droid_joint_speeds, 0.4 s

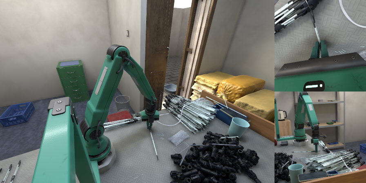R joints -11 23 128 30 -60, 345 67 22, 0 0 -100, 95 -32 0, 7. Camera 19 -437 615, 37 80 -47, 91 -42 0

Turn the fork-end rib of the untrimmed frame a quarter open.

[0.02, 0.04, -0.08, 0.04, -0.27, 0.96]
